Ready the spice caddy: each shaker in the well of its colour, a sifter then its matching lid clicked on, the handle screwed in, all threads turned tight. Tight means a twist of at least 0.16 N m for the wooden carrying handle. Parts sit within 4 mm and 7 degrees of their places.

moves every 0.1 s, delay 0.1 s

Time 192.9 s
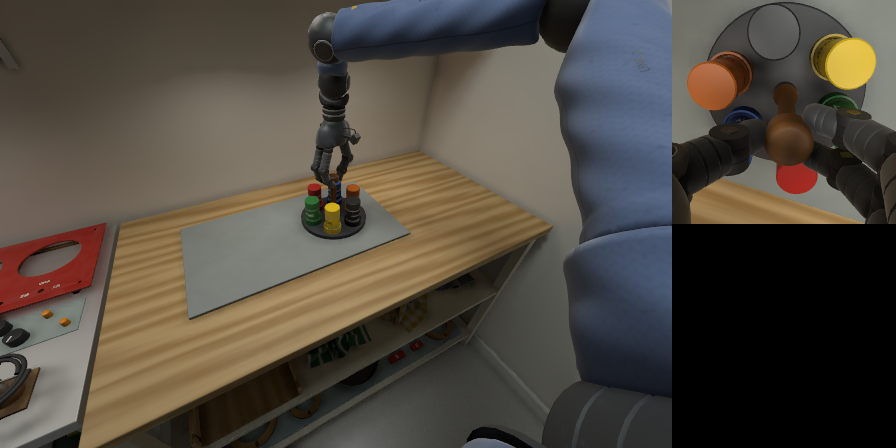C539 R502603427500600500418500442022t500478675i515522677m485523677e595502372

R499498498500549500500e501510504
R499498498500548500500e499497499
R499498498500548500500e498494498
R499498498500546500500
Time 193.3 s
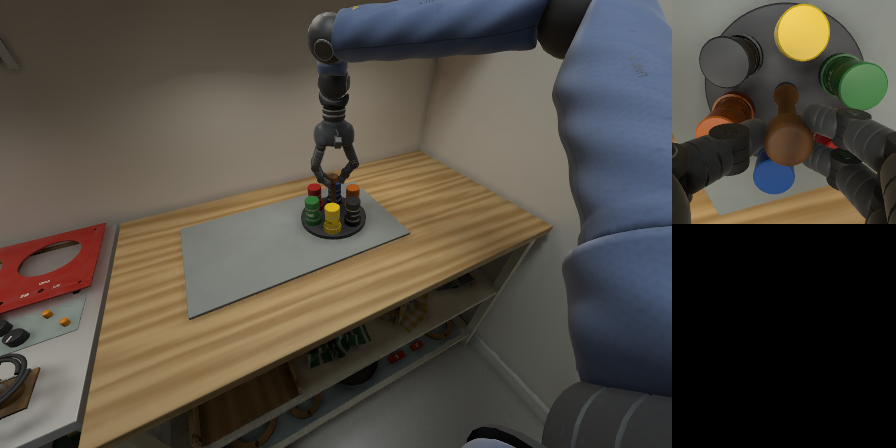C539 R502603426500600500400500508022t500478675i515522677m485522677e595502372

R499498498500546500500
R499498499500546500500e500505502
R499498499500546500500e498500501
R498498498500546500500
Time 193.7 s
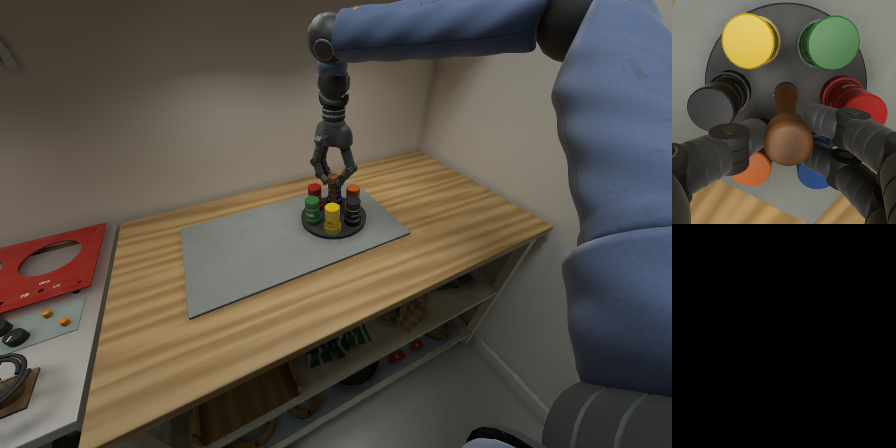C539 R502603426500600500432500574022t500478675i515522677m485522677e595504373

R498498499500546500500e497498500
R499498499500545500500e497492497
R498498499500545500500
R499498499500533500500
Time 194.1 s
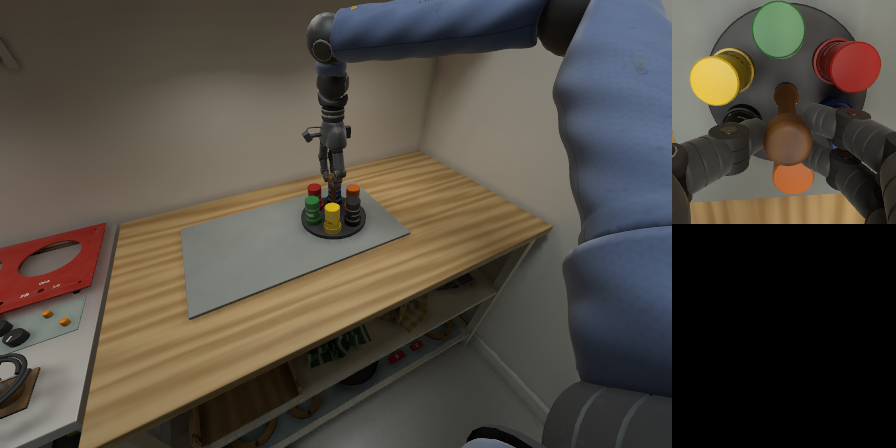C539 R501603426500600500490500600022t500478675i515522677m485522677e595503372

R499498499500515500500
hold
hold
R500498499500498500500t500520492i500485495m500485495e498496499
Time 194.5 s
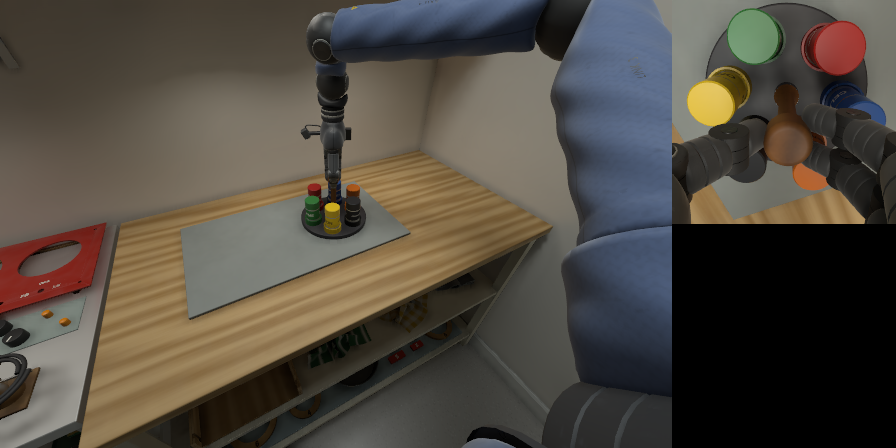C539 R501603426500600500497500600022t500478675i515522677m485522677e595504373

R500498499500497500500t500509497i500493498m500493498e497492497
Rt500499500i500501500m500501500
R500498499500497500500t500498500i500502500m500502500
R499498499500496500500t500497500i500503500m500503500
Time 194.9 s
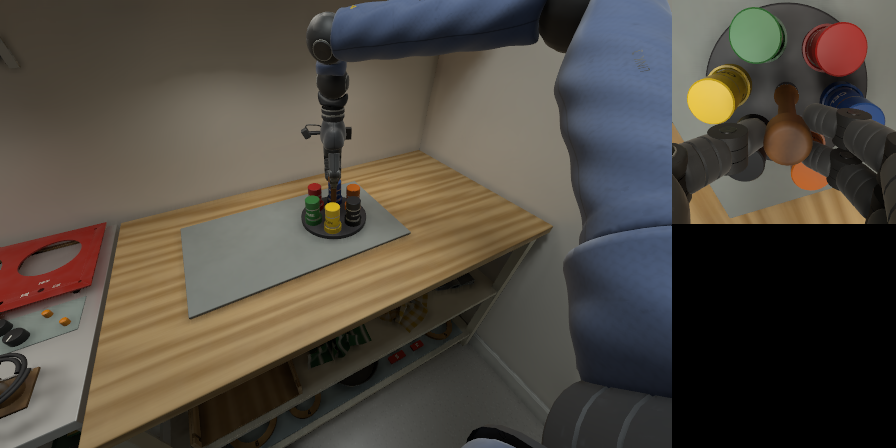C539 R501603426500600500493500600026t500475676i515524677m485524677e594501372

R499498499500493500500t500497500i500504500m500504500
R500498498500477500500t500495500i500505500m500505500
R500499498500460500500t500495500e498493498
R500499499501452500500t500496501
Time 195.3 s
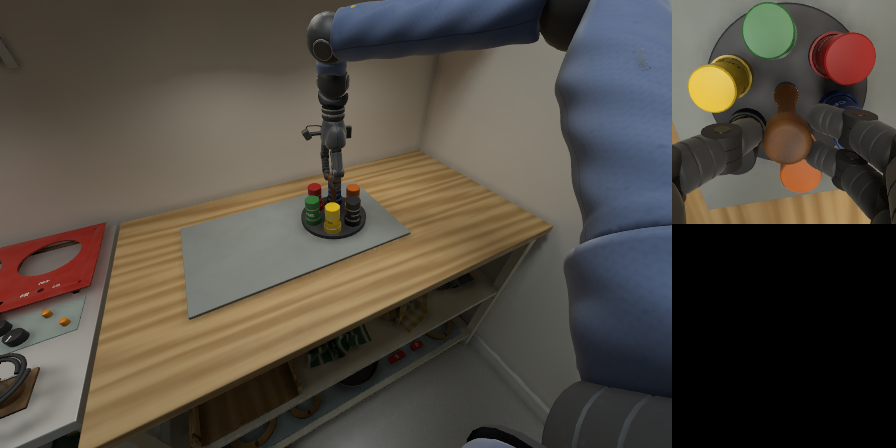C539 R501603426500600500455500589036t500470676i515529677m485529677e594500371

R500498499501451500500i500502501m500502501e496491497
R500499499500451500500
R500498500500450500500e495490496
R500499500500451500500
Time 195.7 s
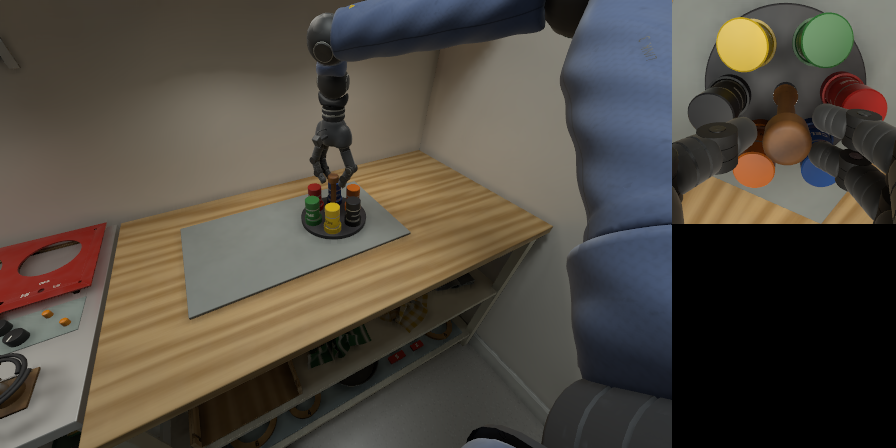C539 R502603426500600500411500545039t500468677i515530678m485530678e592495369

R500498500500451500500e494490496
R499498500500450500500
R499498499500449500500e493489496
R499499499501449501500
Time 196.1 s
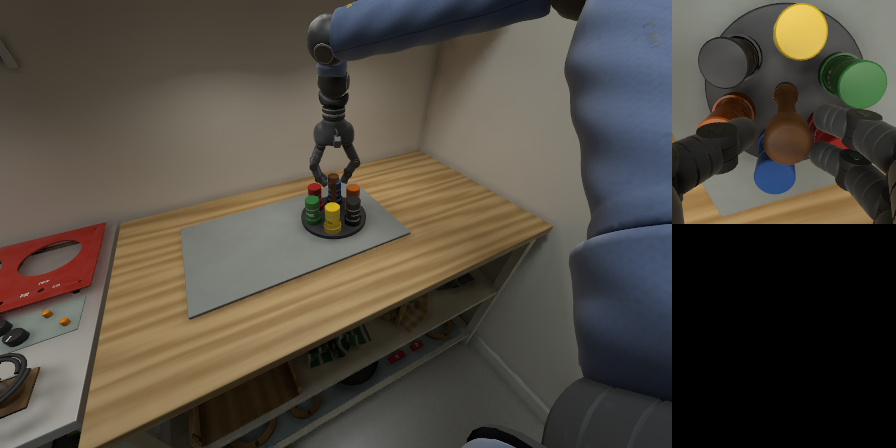C539 R502603427500600500403500475039t500468677i515530678m485530678e590490367

R499499499501448501500e493488495
R499499500500448500500
R498497500500448500500
R497498499500449500500e490488495
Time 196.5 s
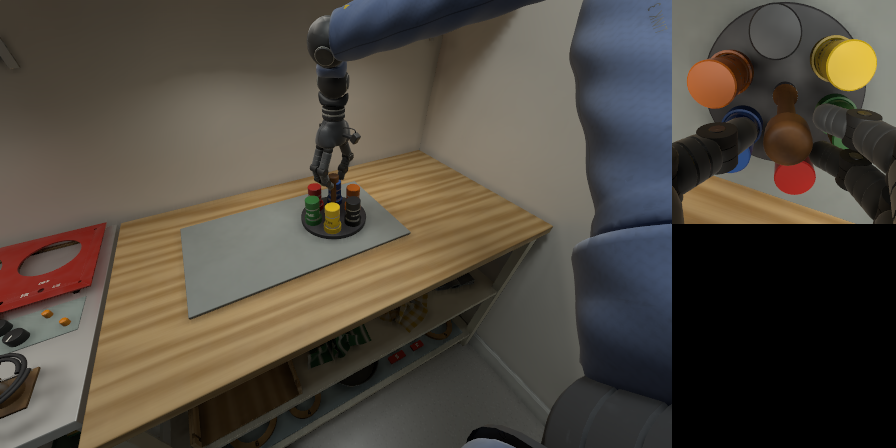C539 R501603427500600500447500415039t500468677i515530678m485530678e587484365

R498499499501449500500
R498498499501448501500e488485493
R498499498500448501500
R498498498500448501500
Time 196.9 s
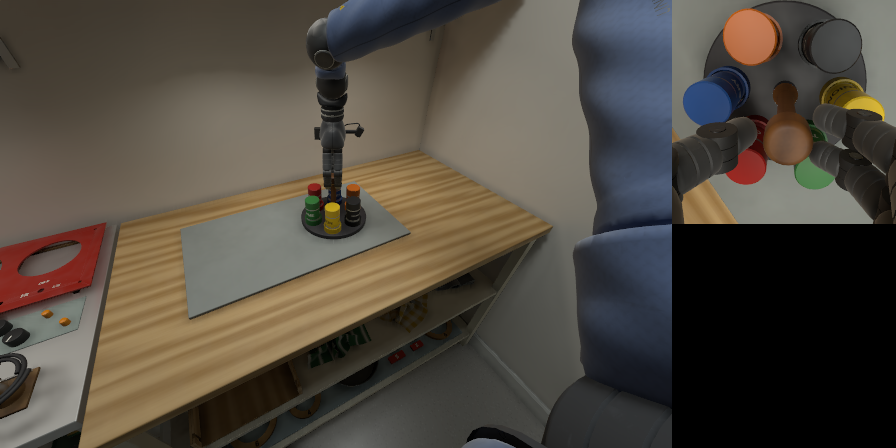C539 R501603427500600500527500404039t500468677i515530678m485530678e582477361

R498499498501448500500e487487494
R499498498501448500500
R498498497501447500500
R499499497500447501500
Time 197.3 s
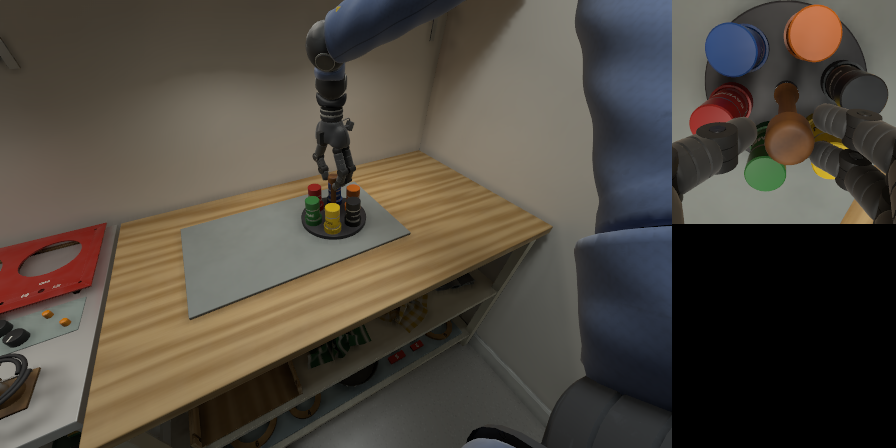C539 R501603427500600500586500449039t500468677i515530678m485530678e577471358

R499498497500448501500e494495497
R500498498500450500500e498501500
R500499498501451500500e500503502
R499498498500451501500e501503502
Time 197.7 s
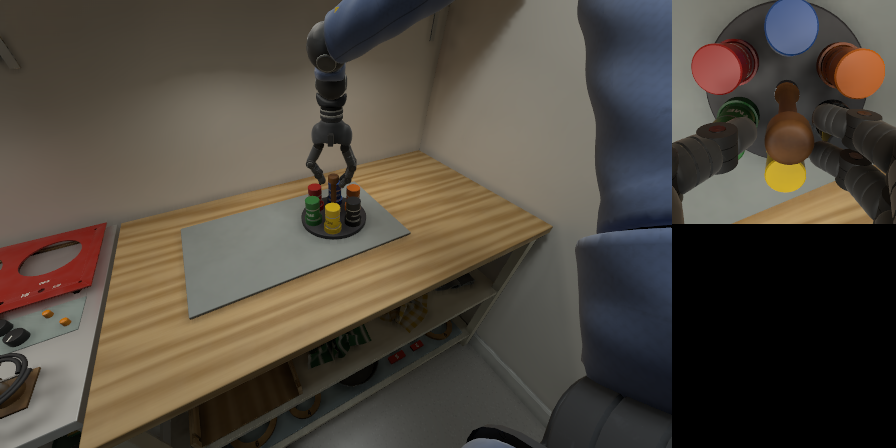C539 R501603426500600500598500519039t500468677i515530678m485530678e576469356

R499498497500450501500e501502502
R500498497500450500500e500503503
R501498498501451500500e500503503
R500499498500451500500e500503502
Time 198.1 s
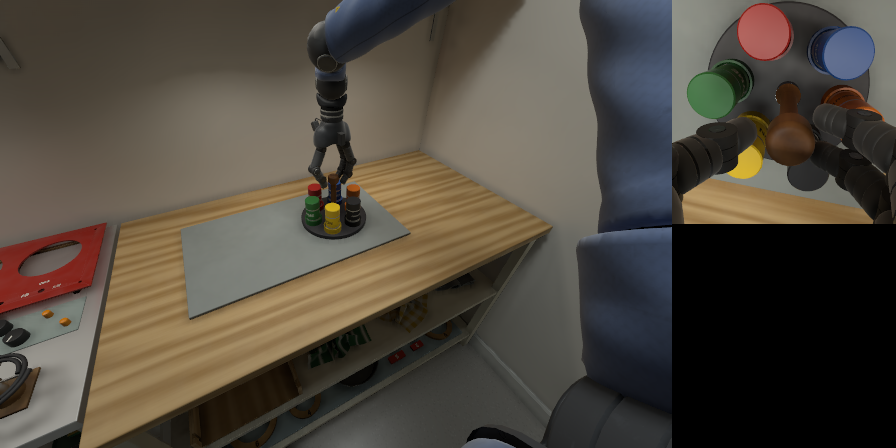C539 R501603426500600500568500574039t500468677i515530678m485530678e576469356

R500499498500461500500e500504502
R500498498500480500500
hold
R499498499500500500500
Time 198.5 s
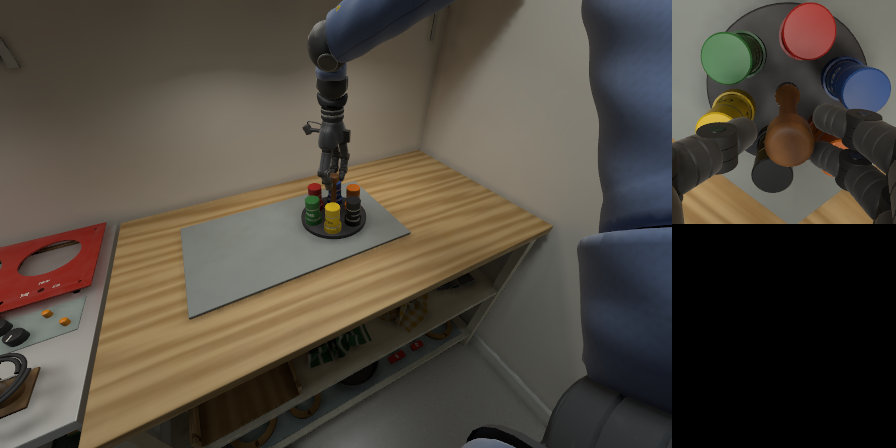C539 R501603426500600500538500593039t500468677i515530678m485530678e576469356

R499499499
Rt500509500i500491500m500491500
R499499498500501500500t500503499i500497499m500497499e504508506
R499498498500502500500t500511497i500491498m500491498e507511508
R500498499500503500500t500505500i500494500m500499500e507512508
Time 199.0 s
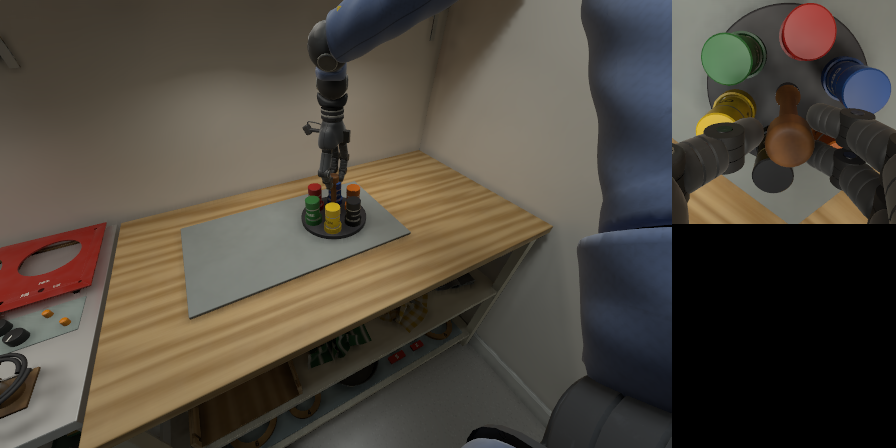C539 R501603426500600500539500592029t500474676i515526678m485526678e578471357

R500498499500503500500t500503501i500501500m500500501e506512508
R499498498500504500500t500502499i500498499m500496499e506512508
R499499499500515499500t500512495i500490496m500488496e507514509
R499499499500533499500t500518492i500483495m500482494
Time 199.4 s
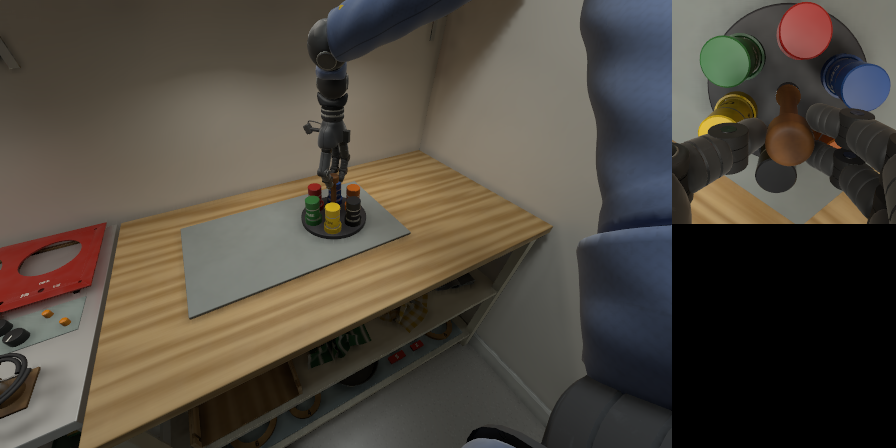C539 R501603426500600500554500584023t500477675i515523677m485524678e581475359

R499499499500547500500t500519492i500483494m500483494
R498498500500552500500t500521491i500483494m500483494
R499498500500551499500e505516510
R499498499500551499500
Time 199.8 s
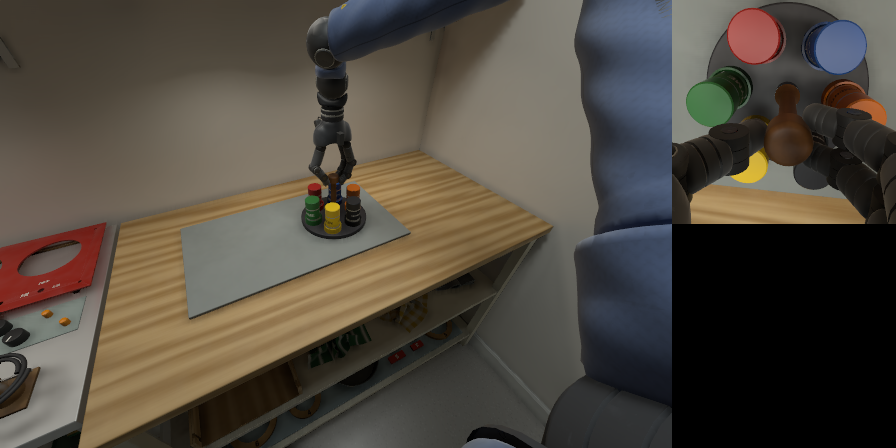C539 R501603426500600500597500526022t500478675i515522677m485523677e585481363

R498498499500552499500
R499498500500552500500e506517509
R500498500500552500500
R500498499500552500500
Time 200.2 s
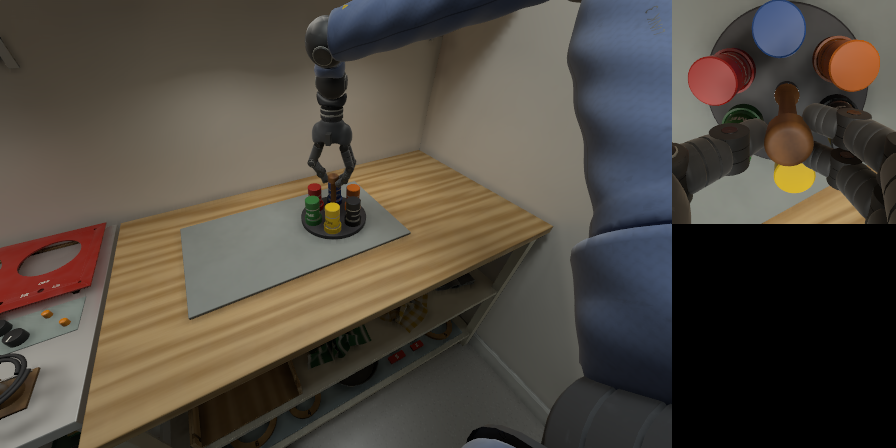C539 R501603427500600500588500453022t500478675i515522677m485523677e589488366

R500498499500552499500e504516508
R500498499500552499500
R500498499500552500500e503514507
R500498499500551500500
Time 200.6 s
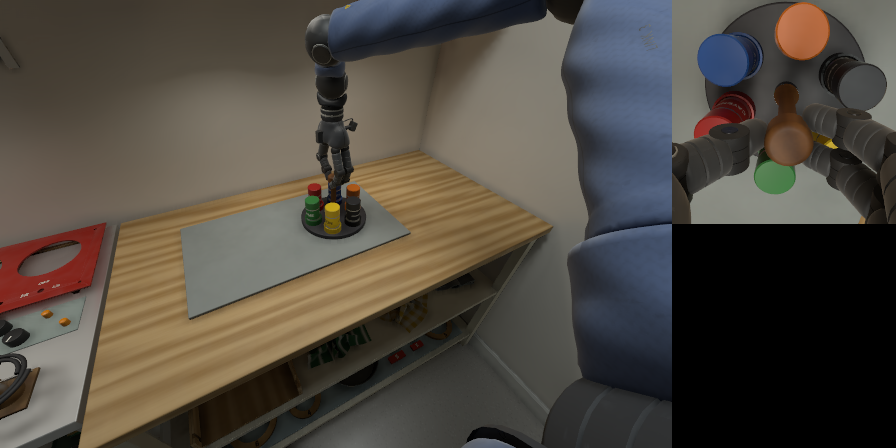C539 R501603427500600500533500406022t500478675i515522677m485523677e591493369

R500498499500552500500
R500498499500552500500e503514506
R500498498499551500500
R500498498499550500500
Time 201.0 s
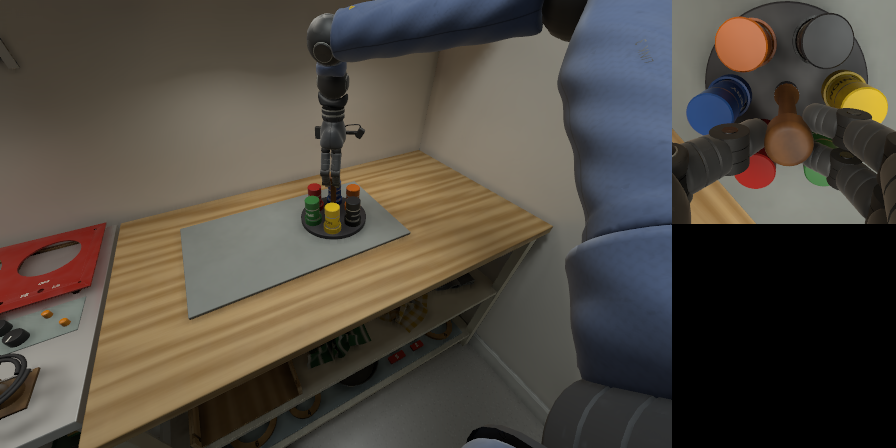C539 R501603427500600500460500408022t500478675i515522677m485523677e593498371

R500498498500550500500e502512505
R500498498500550499500
R500498498500549500500
R500498498500550500500e503513505
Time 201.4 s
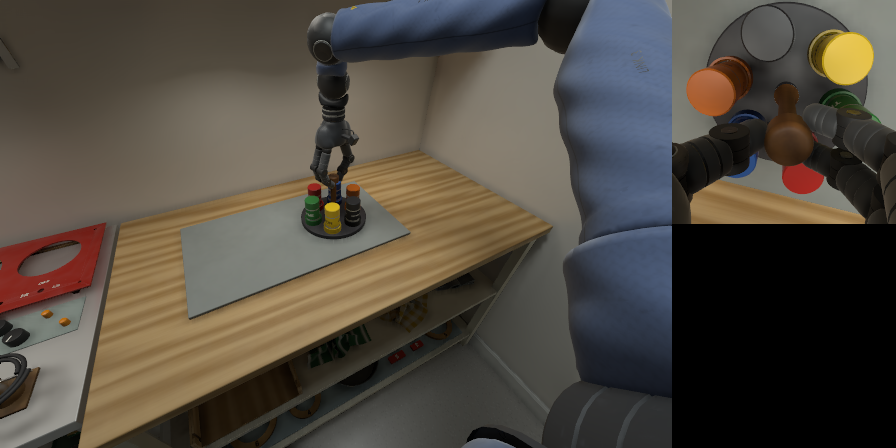C539 R502603427500600500410500457022t500478675i515523677m485523677e595503372

R500498498500550500500e500504502
R499498498499548500500e497495499
R499498498500547500500
R499498498500546500500e501505502
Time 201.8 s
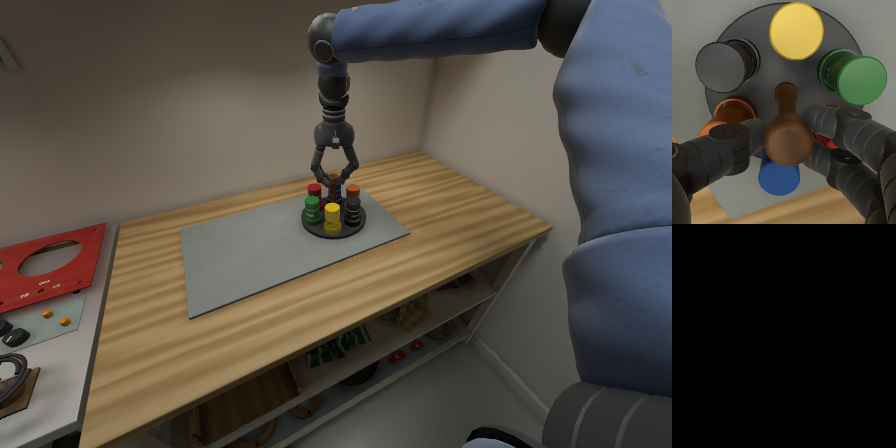C539 R502604426500600500403500525022t500478675i515522677m485523677e595503372

R499498498500546500500
R499498498500546500500e500503501
R499498499500546500500
R498498499500546500500e499501501
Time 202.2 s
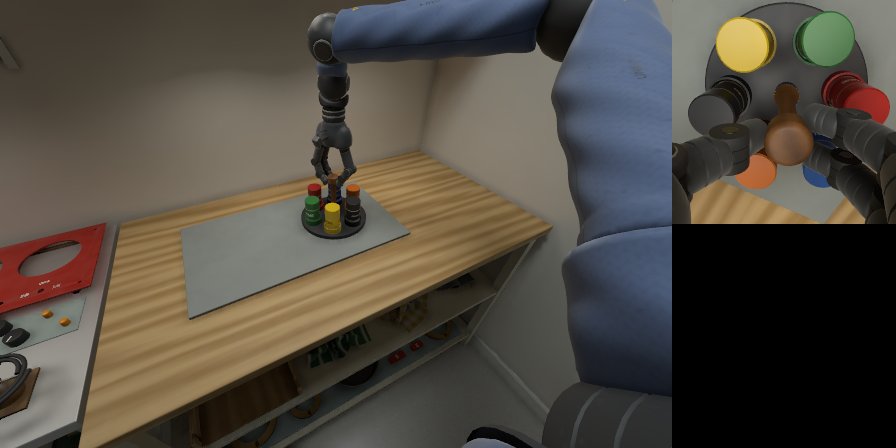C539 R502603426500600500432500574022t500478675i515522677m485523677e595504373

R498498499500546500500e497493498
R498498499500545500500
R499498499500541500500e500503501
R499498499500524500500
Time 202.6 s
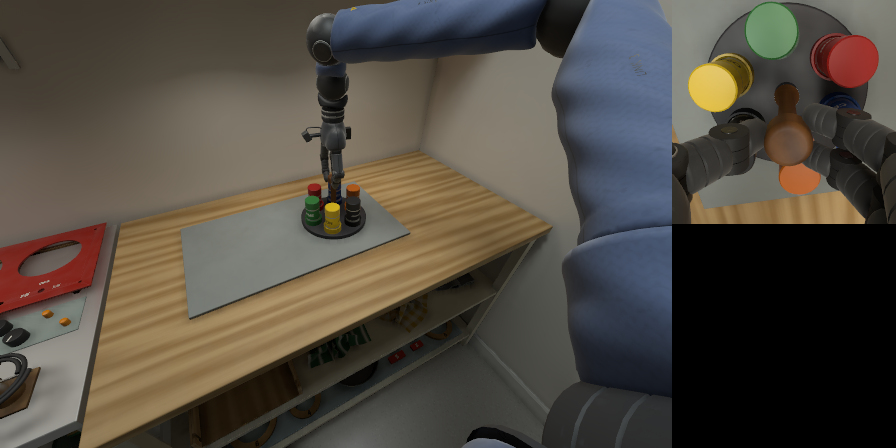C539 R501604426500600500494500600022t500478675i515522677m485522677e595503373

hold
hold
R500498499500498500500t500519492i500486495m500486495
Rt500509497i500494498m500494498e499497499
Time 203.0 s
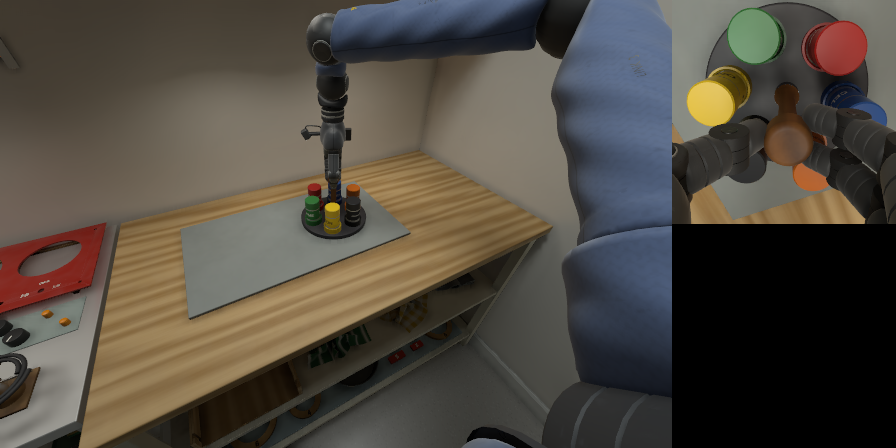C539 R501604426500600500496500600022t500478675i515522677m485523677e595503372

R500498499500498500500t500499500i500501500m500501500
R500498499500497500500t500498500i500502500m500502500
R500498499500496500500t500497500i500503500m500503500
R500498499500492500500t500497500i500503500m500504500
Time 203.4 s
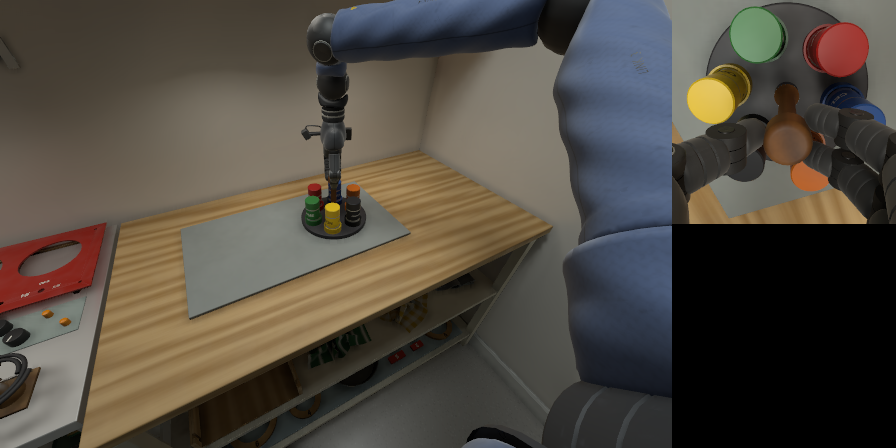C539 R501603426500600500492500600027t500475676i515525677m485525677e595502372

R500498499501477500500t500495500i500505500m500505500e498495498
R499499499501461500500t500495500
R499498498500452500500t500496501e496491497
R500499498500451500500
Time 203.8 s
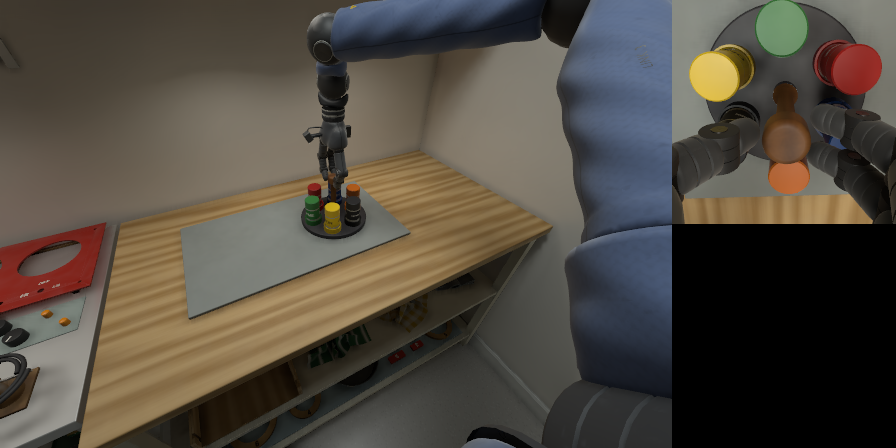C539 R502603426500600500447500585037t500469676i515529677m485529678e594498371

R500498500500450500500i500501501e496491497
R501499500500450500500
R500498500500451500500e495489496
R500499499500451500500m500501501
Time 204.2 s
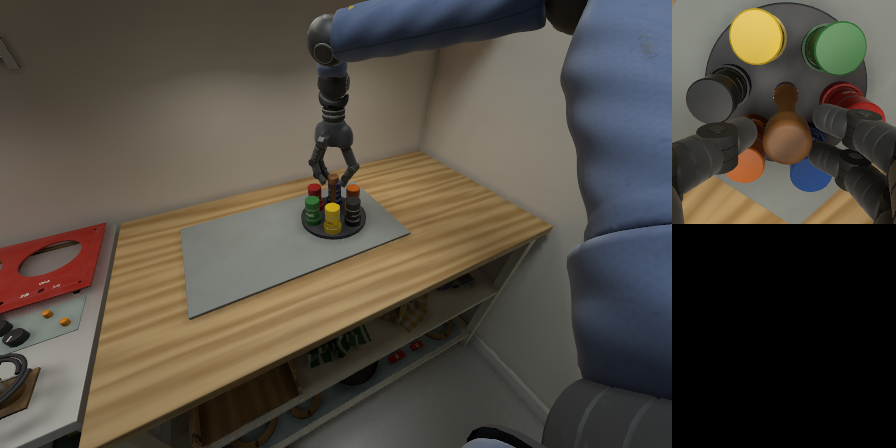C539 R502604426500600500404500529039t500469677i515530678m485530678e592494369

R499498499501450500500e494489496
R499499499500450500500
R498498500500449501500e492488495
R499498501500448501500
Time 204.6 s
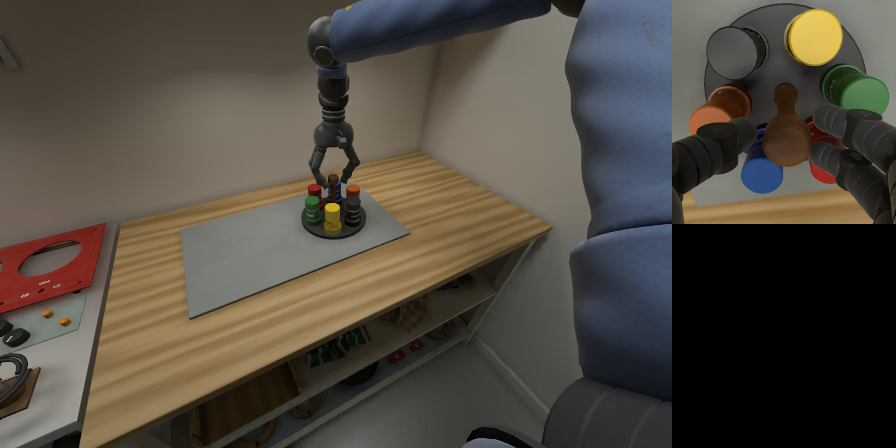C539 R502604427500600500409500458039t500469677i515530678m485531678e589489367

R499498500501448500500
R498498499501448500500e490488495
R497499498500448500500
R498498499500448500500e489487494
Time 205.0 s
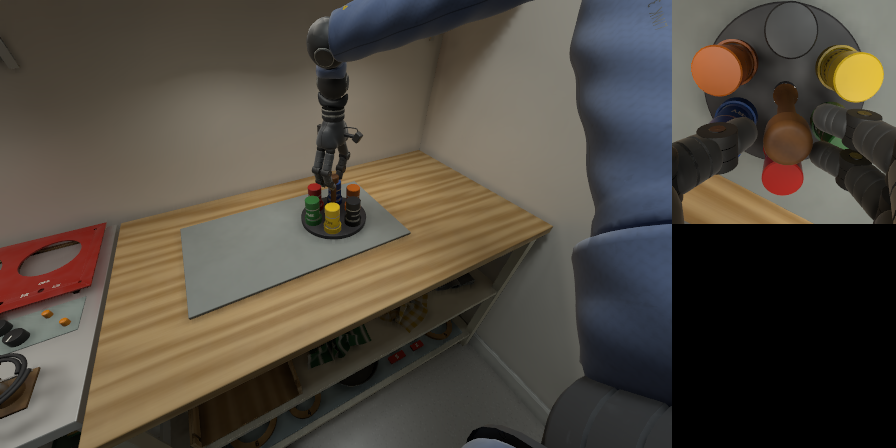C539 R501603427500600500472500404039t500469677i515530678m485531678e586482364

R498498499501448501500
R498498498500448501500e489487494
R498498498500448500500
R498498499501448500500e486486493
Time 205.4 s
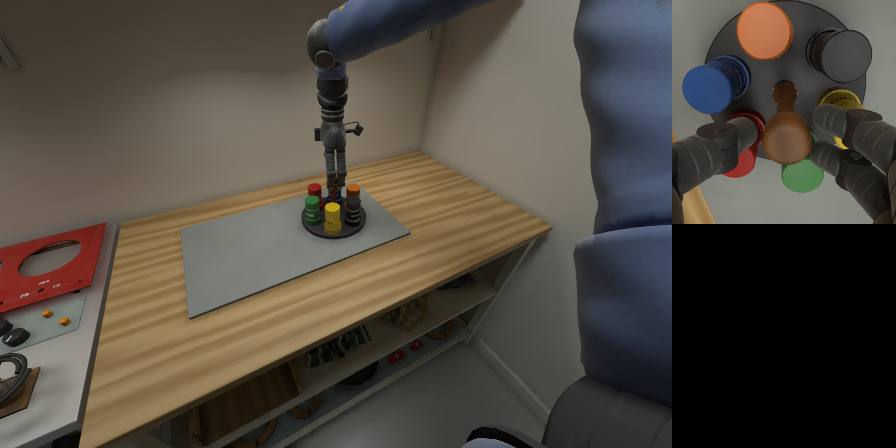C539 R501603427500600500536500407039t500469677i515530678m485531678e581476361

R498499498501447501500
R499499497500446501500e486486492
R500499497500447500500e487490494
R499498497501449500500e494496498
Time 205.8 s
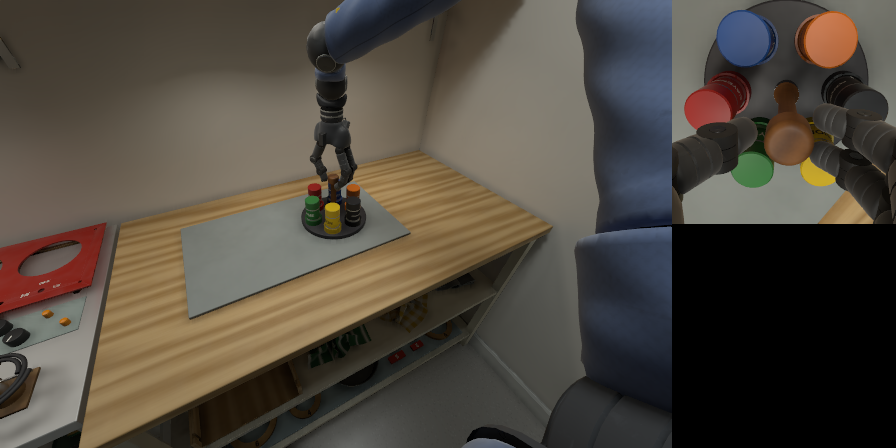C539 R501603427500600500591500458039t500469677i515530678m485531678e576470357

R499498497500450501500e500502501
R500498498500450501500e501503502
R500499498500451500500e500503503
R500499498501450500500e500502503
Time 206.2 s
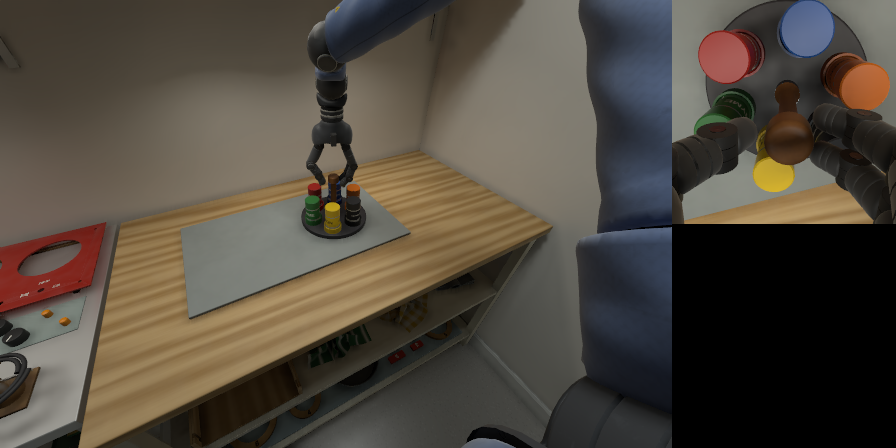C539 R501603426500600500596500528039t500469677i515530678m485531678e576469356

R499498497500450500500e500503502
R500498497500450500500e501503502
R500498498500451500500e501503502
R500498499500461501500
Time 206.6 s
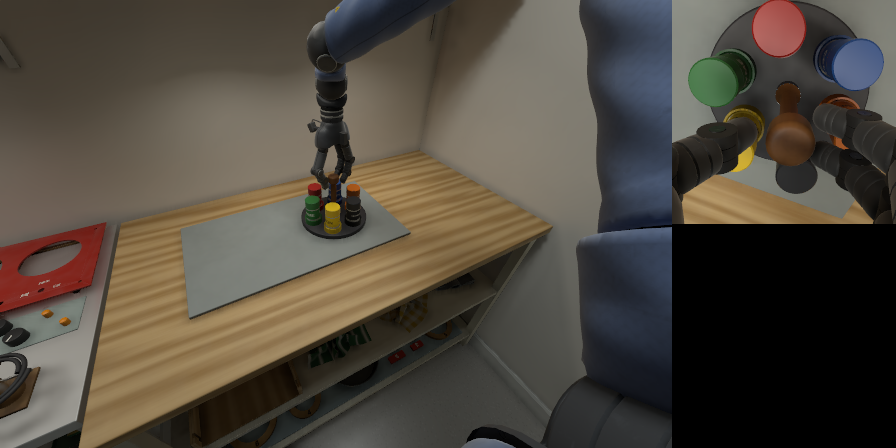C539 R501603426500600500553500585039t500469677i515530678m485531678e576469356

R500499498500481500500
R500499498500495500500
hold
R499498499
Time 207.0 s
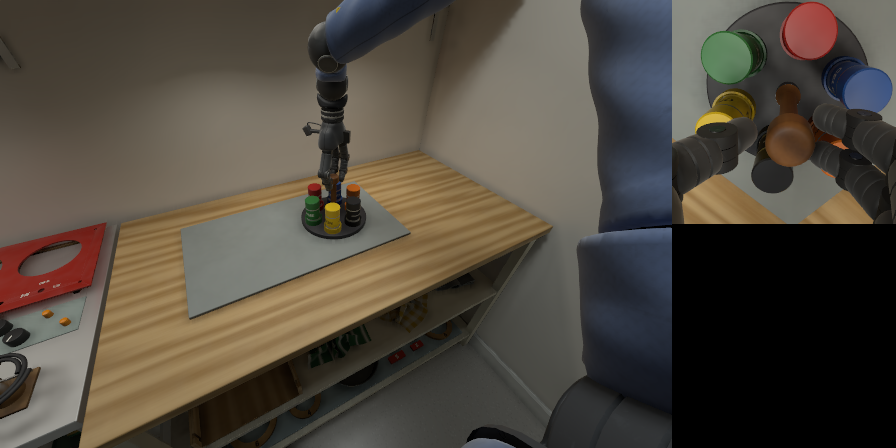C539 R501603426500600500538500593039t500469677i515530678m485531678e576469356

hold
hold
R499498499
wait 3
R500498499500501500500t500508500i500491500m500491500e504508506
R500498499500502500500t500503499i500497499m500497499e508512508
